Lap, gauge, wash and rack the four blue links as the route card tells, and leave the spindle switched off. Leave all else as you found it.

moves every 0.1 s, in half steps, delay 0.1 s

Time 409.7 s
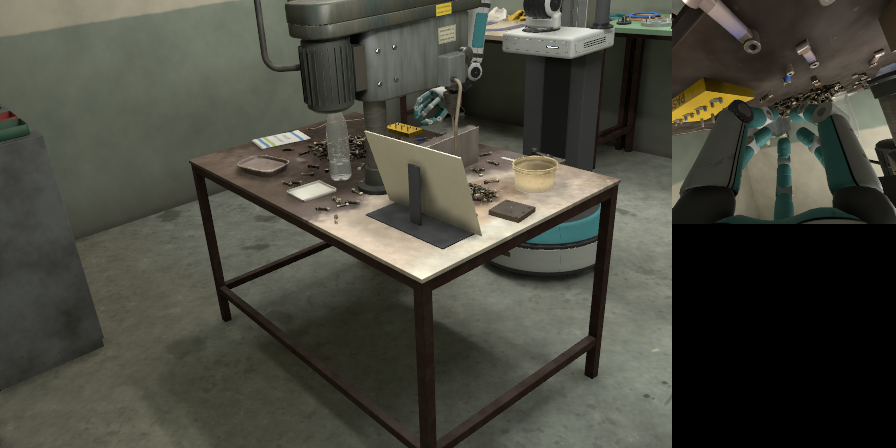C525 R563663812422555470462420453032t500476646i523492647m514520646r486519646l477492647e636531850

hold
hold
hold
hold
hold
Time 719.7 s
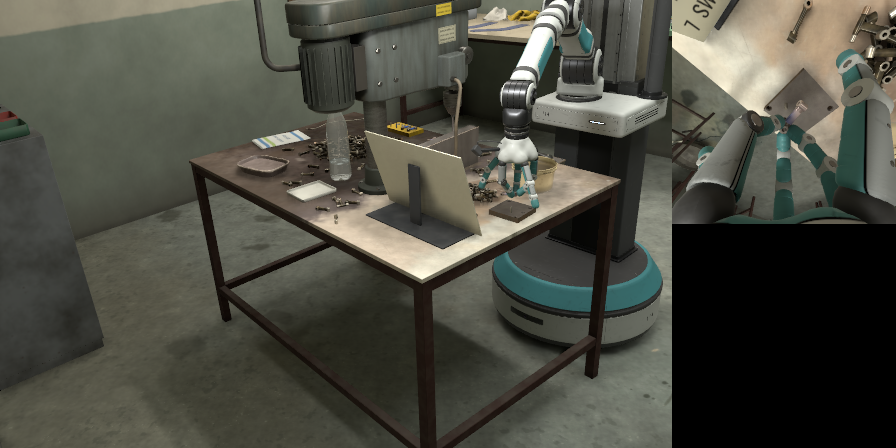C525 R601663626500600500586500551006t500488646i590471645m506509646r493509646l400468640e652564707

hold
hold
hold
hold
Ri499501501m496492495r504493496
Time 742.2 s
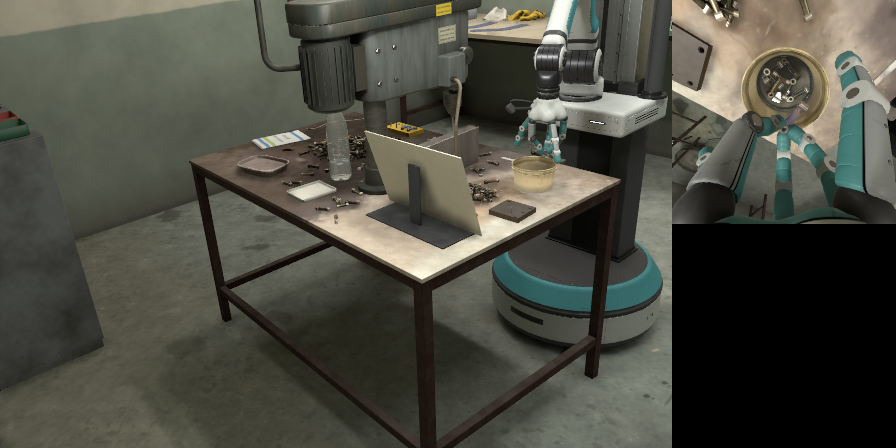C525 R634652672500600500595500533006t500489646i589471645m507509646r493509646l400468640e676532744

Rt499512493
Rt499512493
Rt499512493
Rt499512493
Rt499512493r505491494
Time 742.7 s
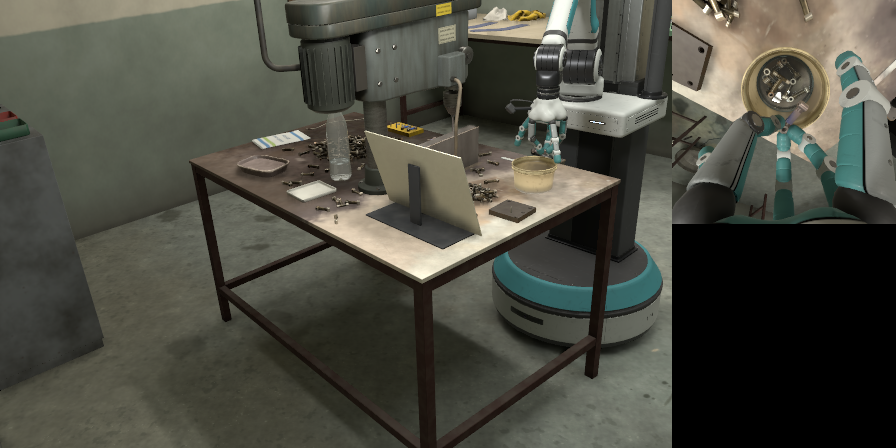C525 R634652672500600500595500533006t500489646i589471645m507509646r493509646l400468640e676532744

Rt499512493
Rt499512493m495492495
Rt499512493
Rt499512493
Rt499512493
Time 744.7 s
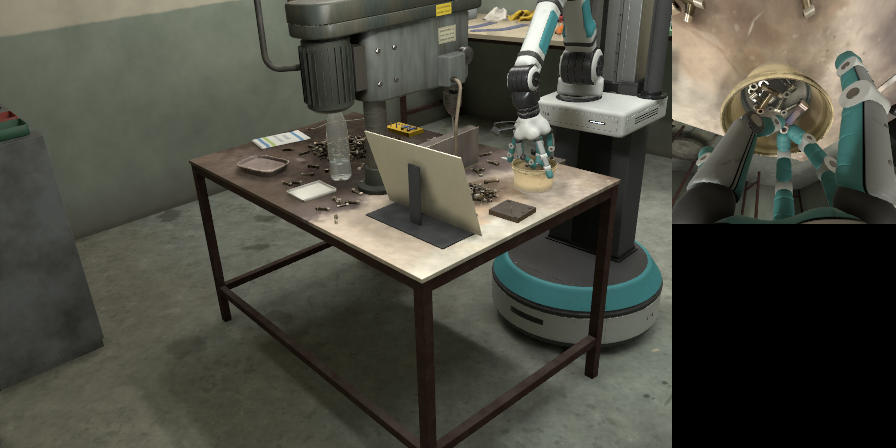C525 R630665675524597505591476534006t500488646i589471645m507509646r494509646l400468640e665538735

R508538506506498481500
R505530502504498488500
R503524503504500492500
R501516504498502494500
R501508504496500493500m493491494r506493495
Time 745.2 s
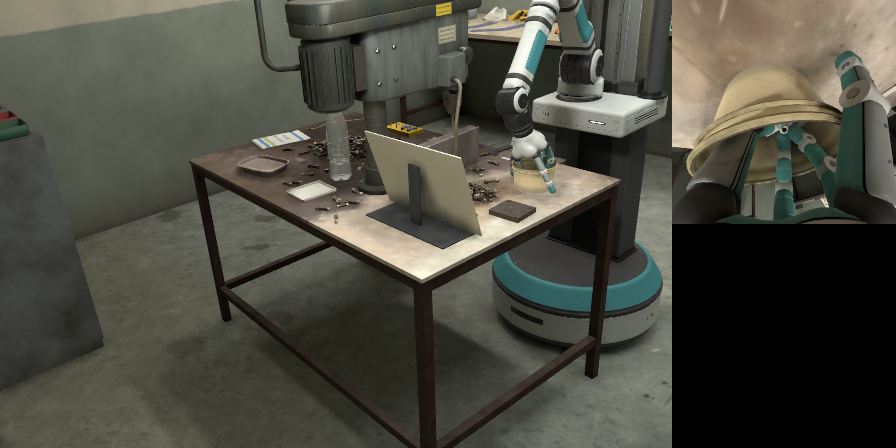C525 R632674676538592510586461533006t500489646i589471645m507509646r494509646l400468640e656546727

R501502508499494490500
R501502508501494491500
R501504502499502498500
R499504498497508503500
R499502496496512506500
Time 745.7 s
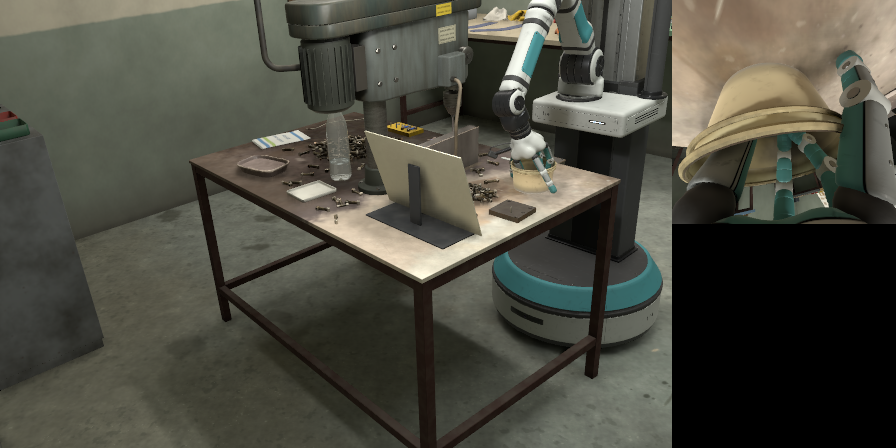C525 R632674676540591508585460535006t500489646i590471645m507509647r494509646l399467639e655546727

R499500498496510506500
R501500504499500498500
R503500508504492492500
R503502509505488490500
R503502508504490492500
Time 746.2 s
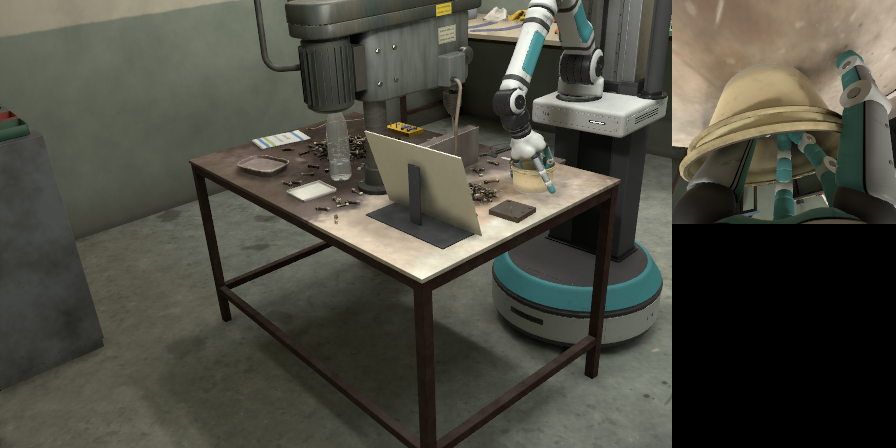C525 R632674676539592507586461533006t500489646i590471645m506509647r494509646l399467639e655546727

R501502504501500497500
R499502498497508503500
R499502496494512506500
R499500498496510506500
R501500504500500500500
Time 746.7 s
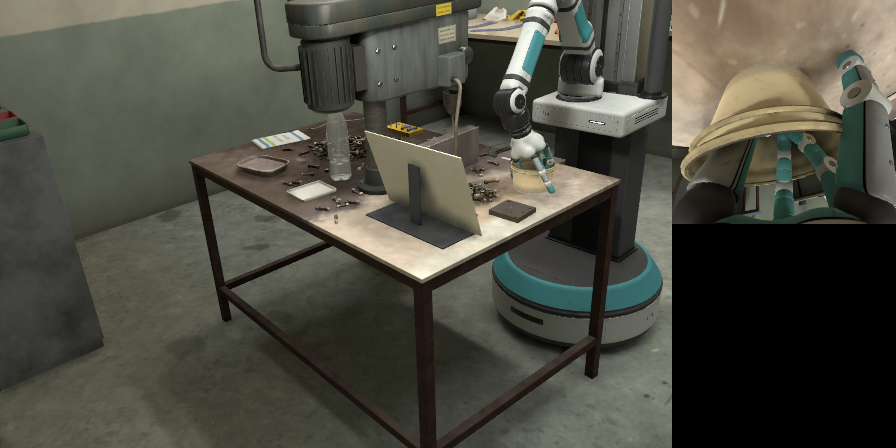C525 R632674676538592505587462532006t500489646i590471645m506509647r494509646l399468639e655545728

R503500508504492492500
R503500509507488489500
R503502508506490492500
R501502504499500498500
R501502497495508504500
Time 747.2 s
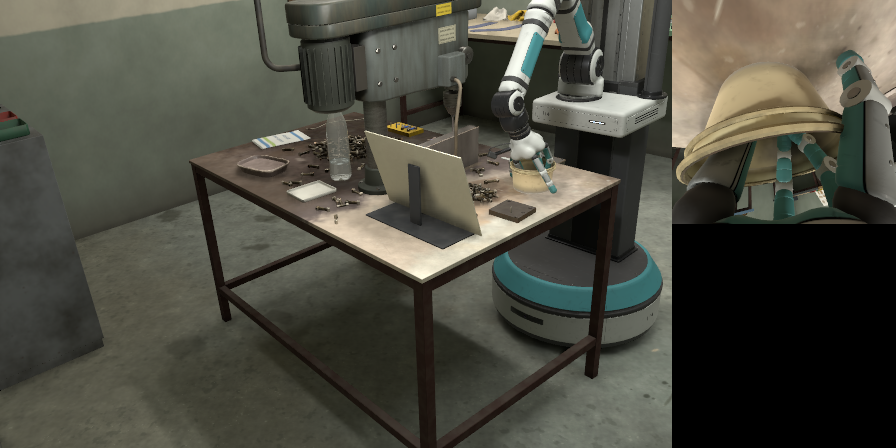C525 R632674676541591510584458535006t500489646i590471645m506509647r494509646l398467639e654547726

R501502496494512508500
R499500498496510506500
R501500502499500498500
R502500506504492492500
R503500509506488492500
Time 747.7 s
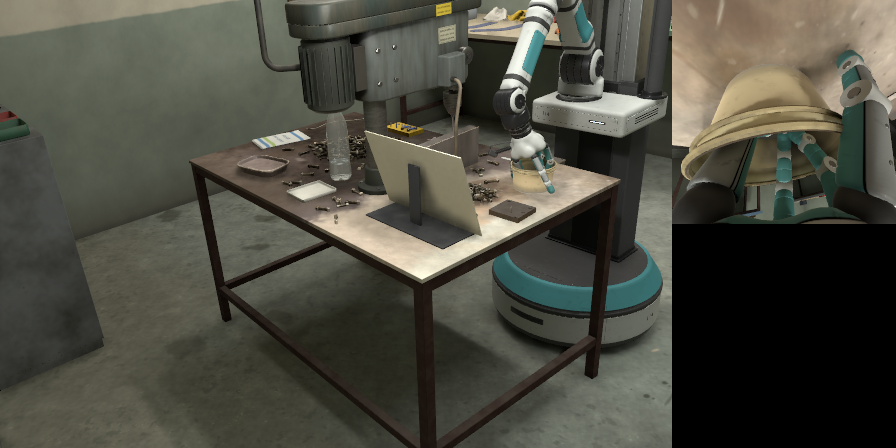C525 R632674676539592505586462532006t500489646i590471645m506509647r494509646l399468639e655545728

R503502508506490492500
R501502504501498497500
R499502498496508506500
R499502496494512506500
R499500498495510504500
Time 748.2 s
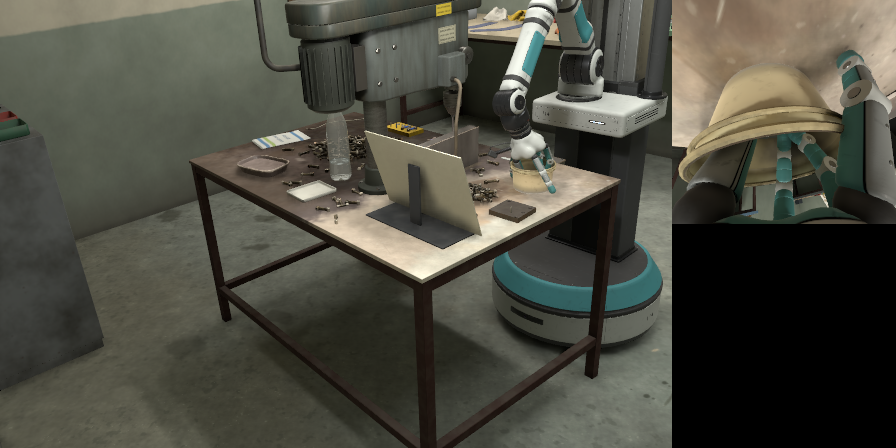C525 R632674676539592506586462533006t500489646i590471645m506509647r494509646l399468639e655546727

R501500502500500500500
R503500508504492494500
R503500509507488489500
R503502508506490492500
R501502502499500498500
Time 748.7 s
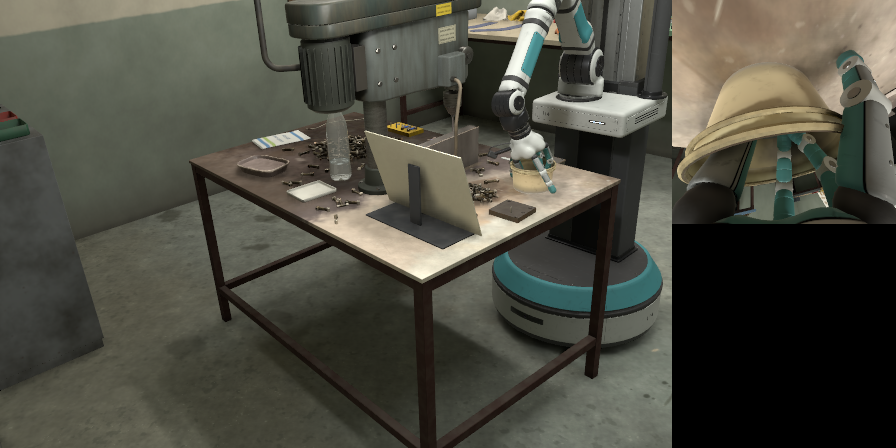C525 R632674676541591509584458535006t500489646i590471645m506509647r494509646l399467639e654547727

R501502497495508504500
R499502496494512508500
R499500498496510506500
R501500504499500498500
R503500508504492492500
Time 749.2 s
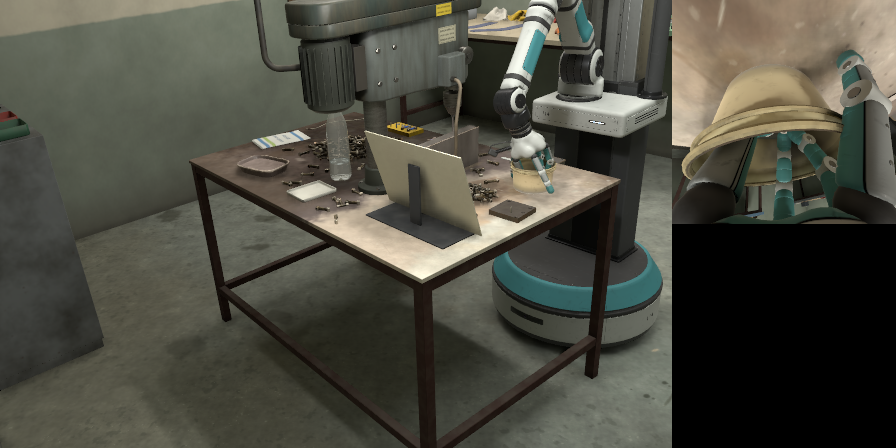C525 R632674675538593504588463531006t500489646i590471645m506509647r494509646l399468639e656545728

R503500509508488491500
R503502508506490492500
R501502502499498498500
R499502498495508504500
R499502496496512506500
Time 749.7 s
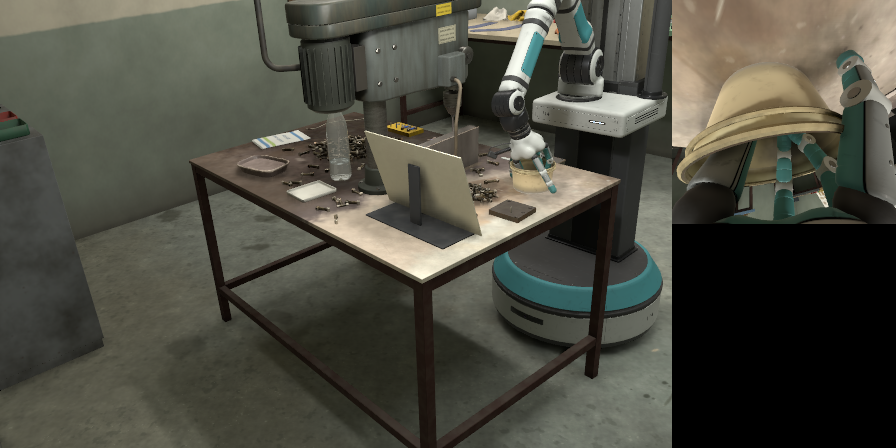C525 R632674676540591508585460535006t500489646i590471645m506509647r494509646l398467639e654547727

R499500498496510506500
R503500501500500500500
R503500508504492492500
R503500509505488490500
R503502508504490492500
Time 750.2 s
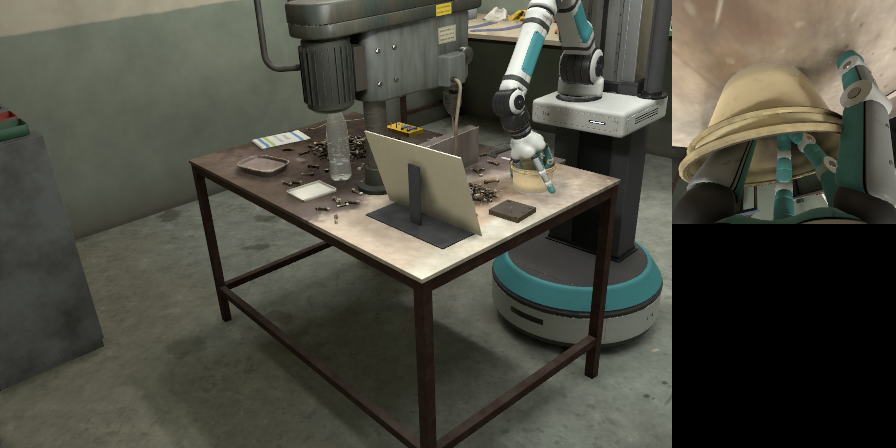C525 R632674676540591507585460534006t500489646i590471645m506509647r494509646l399467639e655546727

R501502502502500499500
R499502498498508505500
R499502496494512506500
R499500496496510506500
R501500502500500500500
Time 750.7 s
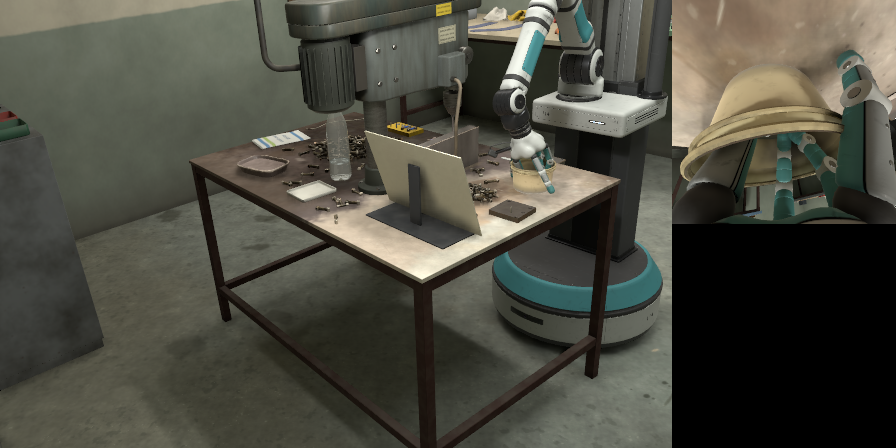C525 R632675675538592504587463531006t500489646i590471645m506509647r494509646l399468639e655545728

R503500508504490492500
R503500509505488490500
R503502508506490492500
R501502504501500497500
R499502498495508504500
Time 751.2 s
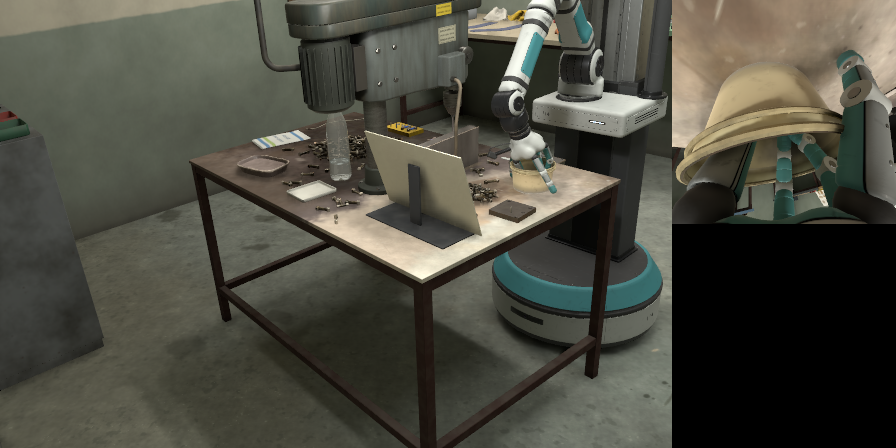C525 R632674676541591510584458535006t500489646i590471645m506509647r494509646l398467639e654547726

R499502496494512508500
R499500498496510506500
R503500501499500498500
R503500508504492492500
R503500509508488491500
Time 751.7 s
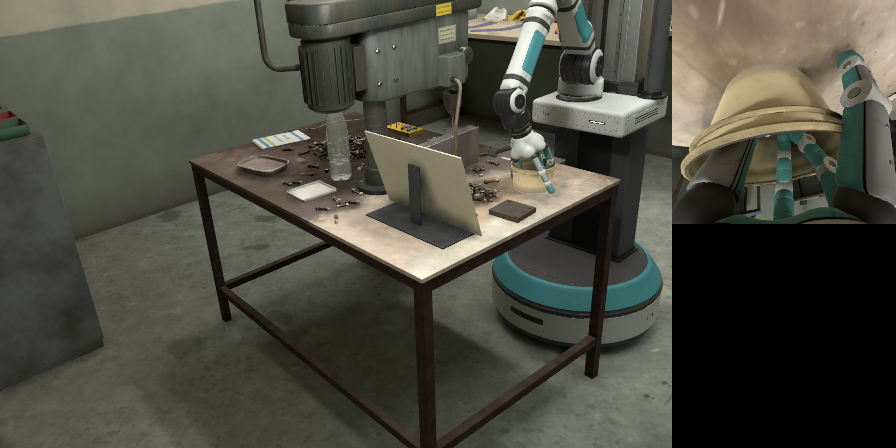C525 R632675675538592505587462532006t500489646i590471645m506509647r494509646l399468639e655545728

R503502508506490492500
R501502504499498498500
R500502500497506503500
hold
R501500502500502500500
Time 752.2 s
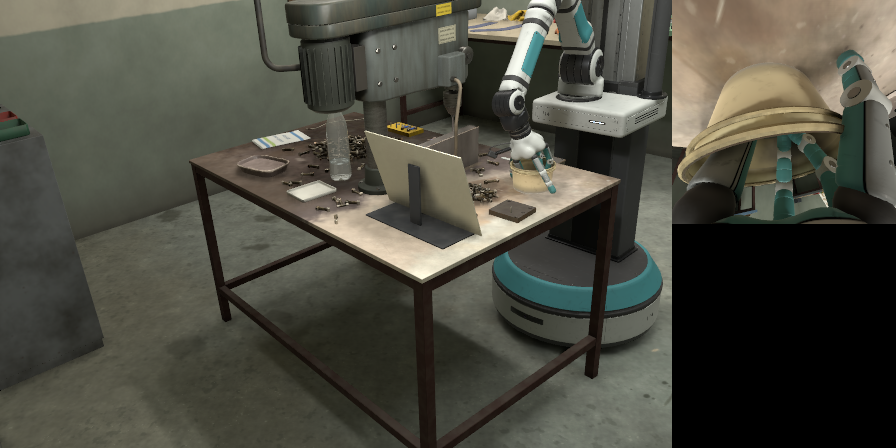C525 R632674676540591507585460534006t500489646i590471645m506509647r494509646l398467639e655546727

hold
hold
hold
hold
R499500498497506503500
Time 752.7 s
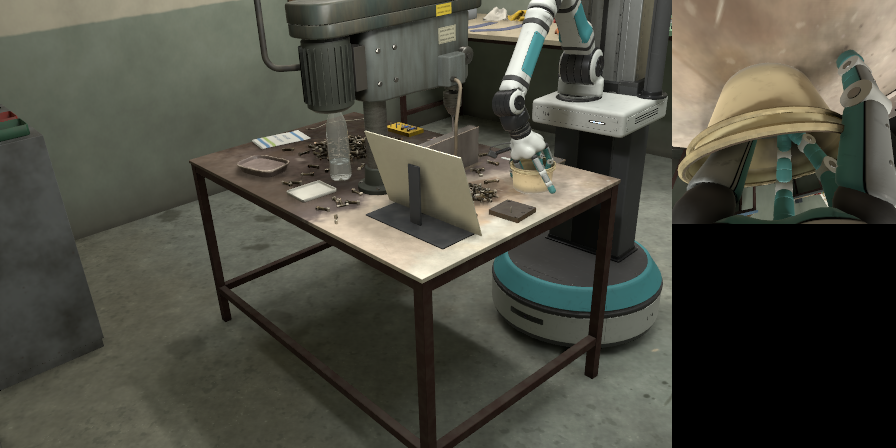C525 R632674676540591507585460534006t500489646i590471645m506509647r494509646l398468639e655546727

R499500496494510506500
R501500502498502501500
R503500508504492494500
R503500509506488492500
R503502508506490492500
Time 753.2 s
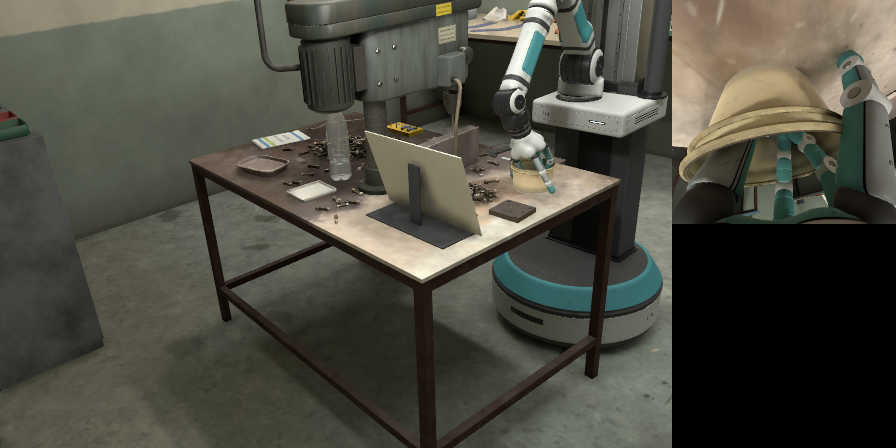C525 R632674676539592507586461533006t500489646i590471645m506509647r494509646l399467639e655546727

R501502504501498497500
R500502500497506503500
R499502496496512506500
R499500496496512506500
R500500500498502501500
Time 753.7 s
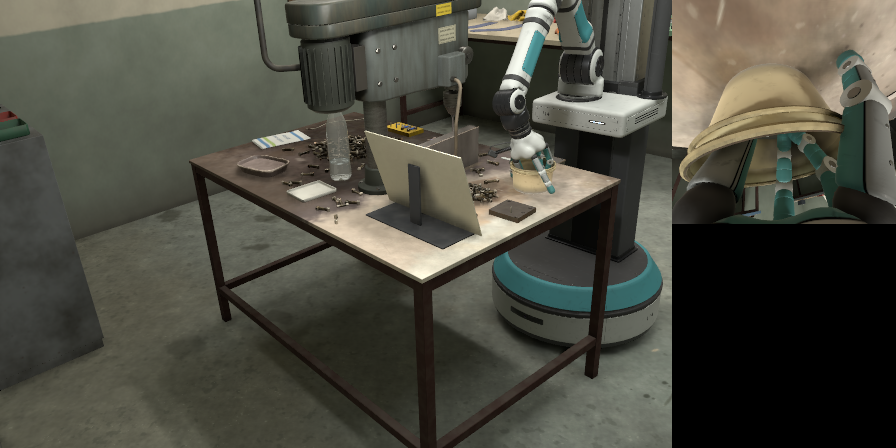C525 R632675675538592505587462532006t500489646i590471645m506509647r494509646l399468639e655546727

R502500506502494495500
R502496506506492498500
R501492502506496504500
R500484500503498508500
R499472503498500507500
